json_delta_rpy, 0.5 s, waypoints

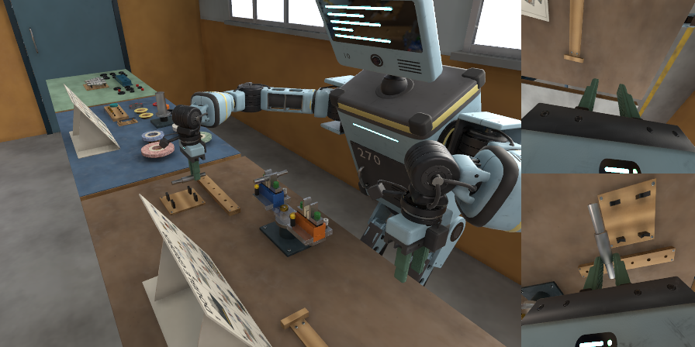R 579 -383 129, -1 0 -100, 0 -100 0, 19. L 453 377 228, 1 0 -100, -100 0 -1, 35. Base. Camera 931 677 701, -44 -77 -47, -86 51 -3

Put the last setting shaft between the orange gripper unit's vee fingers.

{"right": {"position": {"x": -76.2, "y": 167.1, "z": 78.0}, "rotation": {"roll": 0.1, "pitch": -0.2, "yaw": 0.0}, "grip": 0.00}, "left": {"position": {"x": 0.0, "y": 0.0, "z": 1.0}, "rotation": {"roll": 0.0, "pitch": -0.1, "yaw": 0.0}}, "base": {"forward": 0.0, "left": -0.1, "turn_left": 0.0}}
